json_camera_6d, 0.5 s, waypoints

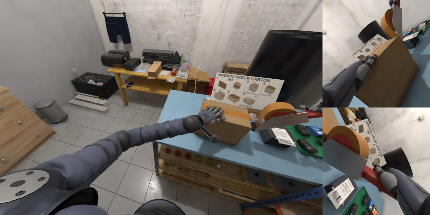R 688 43 463, 42 53 74, -1 -81 59, 0, tips 65 96 79, 21 40 79, 5 41 75, -12 40 69, -28 41 65. L 273 95 613, 35 47 81, -69 71 -11, 30, tips 56 -104 75, 27 -144 97, 4 -154 101, -18 -145 97, -40 -123 85. Base. Head 17 43. Camera 1397, 0 -73 -68
{"right": {"position": [0.688, 0.043, 0.463], "rotation": [-0.908, 0.254, 0.334, -0.009, -0.808, 0.589], "gripper": 0.000, "thumb": [0.065, 0.096, 0.079], "index": [0.021, 0.040, 0.079], "middle": [0.005, 0.041, 0.075], "ring": [-0.012, 0.040, 0.069], "little": [-0.028, 0.041, 0.065]}, "left": {"position": [0.273, 0.095, 0.613], "rotation": [0.630, 0.526, -0.571, -0.694, 0.711, -0.110], "gripper": 0.030, "thumb": [0.056, -0.104, 0.075], "index": [0.027, -0.144, 0.097], "middle": [0.004, -0.154, 0.101], "ring": [-0.018, -0.145, 0.097], "little": [-0.040, -0.123, 0.085]}, "base": [0.000, 0.000, 0.000], "head": [0.300, 0.749]}

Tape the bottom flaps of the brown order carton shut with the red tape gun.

{"right": {"position": [0.698, -0.029, 0.393], "rotation": [-0.791, 0.433, 0.433, -0.044, -0.745, 0.666], "gripper": 0.000, "thumb": [0.064, 0.095, 0.080], "index": [0.022, 0.041, 0.073], "middle": [0.005, 0.042, 0.069], "ring": [-0.012, 0.041, 0.065], "little": [-0.028, 0.042, 0.063]}, "left": {"position": [0.271, 0.087, 0.605], "rotation": [0.632, 0.526, -0.569, -0.711, 0.686, -0.156], "gripper": 0.025, "thumb": [0.057, -0.103, 0.075], "index": [0.027, -0.139, 0.101], "middle": [0.006, -0.146, 0.109], "ring": [-0.018, -0.139, 0.104], "little": [-0.040, -0.123, 0.085]}, "base": [0.000, 0.000, -0.001], "head": [0.298, 0.749]}
